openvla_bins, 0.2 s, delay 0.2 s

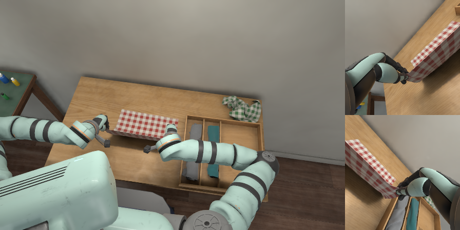R -11 92 881, -3 45 89, 14 -88 45, 0, tips 14 41 104, 18 46 107, 4 30 100. L -269 56 891, -4 44 90, -14 88 -44, 0, tips 13 -42 103, 19 -44 106, 4 -35 103. Base. Camera 985, 3 -47 -88

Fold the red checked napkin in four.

127 133 129 127 128 128 0 128 128 128 128 128 128 128 128 128 127 132 130 127 127 128 0 128 128 128 128 128 128 128 128 128 128 128 128
